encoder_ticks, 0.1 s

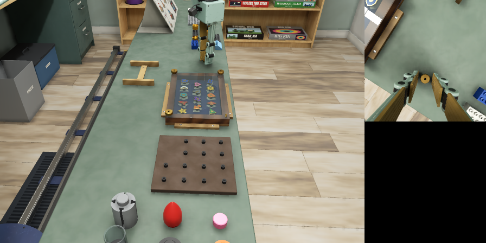R joints 4 63 55 0 62 17, 1063 -77 28, 0 0 -100, 36 93 0, 37. Torso joints 16. Base. Camera 124 -867 589, 57 57 -60, 70 -71 0
2096,2760,2674,2047,2757,2239,37,16,0,0,2048

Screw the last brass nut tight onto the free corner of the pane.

2096,2760,2674,2047,2757,2239,0,17,0,0,2048
